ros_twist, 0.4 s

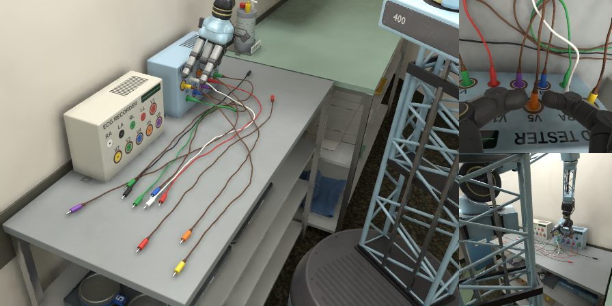R 398 -568 130, 18 -5 -98, 78 62 11, 16, tips 0 -22 157, 30 123 159, 0 18 160, -30 122 159. Base. Camera 1052 678 790, -42 -70 -57, -87 49 4

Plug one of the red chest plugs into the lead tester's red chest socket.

twist: {linear: {x: -0.176, y: 0.053, z: 0.012}, angular: {x: 0.00, y: 0.04, z: -0.85}}
gripper: {position: 0.016}
thumb: {thumb_x: 0.000, thumb_y: 0.002, thumb_z: 0.000}
index: {index_x: 0.000, index_y: 0.000, index_z: 0.000}
middle: {middle_x: 0.000, middle_y: 0.000, middle_z: 0.000}
ring: {ring_x: 0.000, ring_y: 0.000, ring_z: 0.000}
cmd_vel: {linear: {x: 0.000, y: 0.000}, angular: {z: 0.000}}
